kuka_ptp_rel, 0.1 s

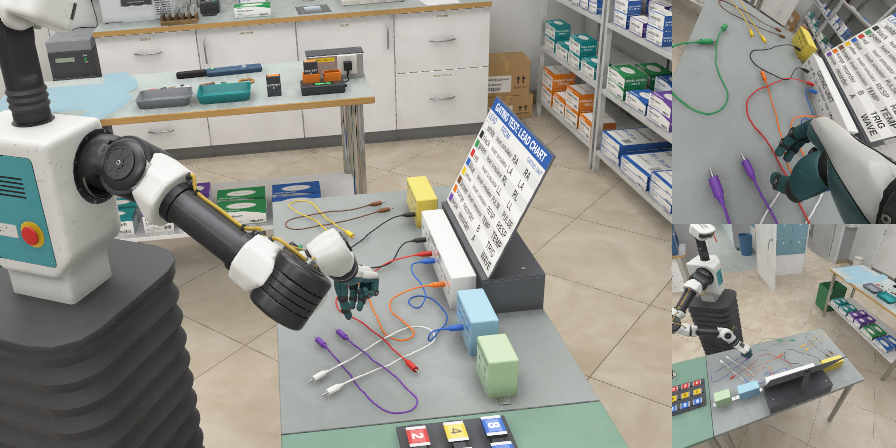R joints -36 64 119 21 -40 48, 343 -407 76, 0 0 -100, 100 -6 0, 21, tips 15 29 124, 24 65 125, 6 65 125, -10 40 67, -21 39 60. Torso joints 451. Base. Camera -944 -973 969, 82 37 -44, 39 -92 -6

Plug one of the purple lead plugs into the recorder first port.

PTP_REL {A1 1.11, A2 -3.28, A3 0.64, A4 -2.37, A5 -4.09, A6 3.18}
GRIP(21.6)
